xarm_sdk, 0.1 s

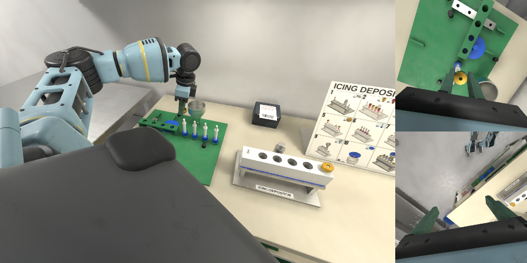R 349 -314 1304, 0 0 -100, 0 100 0, 110. L 428 511 1031, -10 13 -99, 74 67 1, 29. Base. Head 48 43. Camera 115 62 1409, 49 55 -68, 75 -67 0
right.set_servo_cartesian([348.9, -313.9, 1304.5, 179.8, 0.0, 180.0])
right.set_gripper_position(850)
left.set_servo_cartesian([428.5, 511.4, 1031.4, 179.2, -9.3, 132.5])
left.set_gripper_position(222)
base.move(0.0, 0.0, 0.0)
head.move(48.3, 42.7)

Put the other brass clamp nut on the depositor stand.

right.set_servo_cartesian([348.8, -313.9, 1304.5, 179.8, 0.0, 180.0])
left.set_servo_cartesian([434.4, 460.9, 1036.4, 179.7, -9.3, 137.5])
left.set_gripper_position(129)
base.move(-0.1, 0.0, 0.0)
head.move(48.2, 42.7)
